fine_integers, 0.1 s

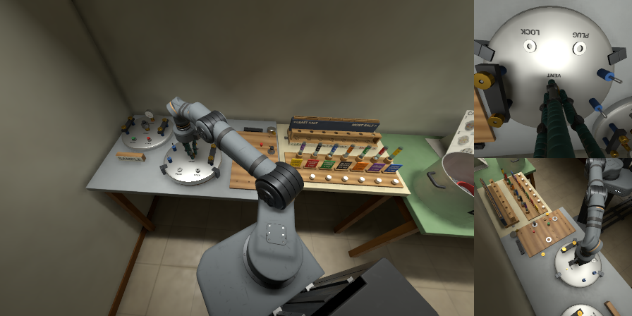R 685 46 71, 0 0 -100, -22 98 0, 25. Base. Head -28 51. Camera 7 133 833, 55 -30 -78, -47 -88 0
68468,4620,7148,-3481,31200,-67,2525,0,0,0,-4895,8926

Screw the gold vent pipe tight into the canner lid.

68468,4622,7148,-3479,31200,-67,4025,0,0,-1,-4892,8925
